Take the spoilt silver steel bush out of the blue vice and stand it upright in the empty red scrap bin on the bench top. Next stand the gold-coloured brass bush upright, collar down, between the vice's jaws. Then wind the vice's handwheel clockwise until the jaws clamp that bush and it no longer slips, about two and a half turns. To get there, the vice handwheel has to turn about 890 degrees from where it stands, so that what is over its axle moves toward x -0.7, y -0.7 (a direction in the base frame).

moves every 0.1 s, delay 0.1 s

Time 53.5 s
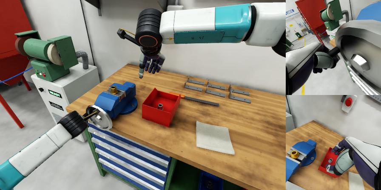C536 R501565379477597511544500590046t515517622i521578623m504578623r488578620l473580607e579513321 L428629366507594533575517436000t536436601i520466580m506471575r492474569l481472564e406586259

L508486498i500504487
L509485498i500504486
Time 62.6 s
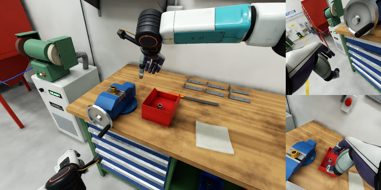C536 R501565380477597511544500590046t515517622i521578623m504578623r488578620l473580607e578513321 L439636323507594534575518436050t513480619i521416623m504414623r487413619l471418606e396593232

Ll499496499
Ll499497499
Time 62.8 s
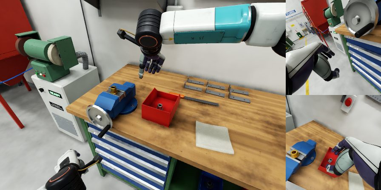C536 R501565380477597511544500590046t515517622i521578623m504578623r488578620l473580607e578513321 L439636323507594534575518436050t513480619i521414623m504414623r487413619l471416606e396593232

hold
hold
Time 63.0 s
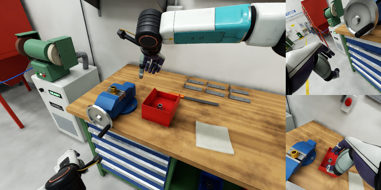C536 R501565380477597511544500590046t515517622i521578623m504578623r488578620l473580607e578513321 L439636323507594534575518436051t513480619i521414623m504414623r487413619l471414605e396593232

done
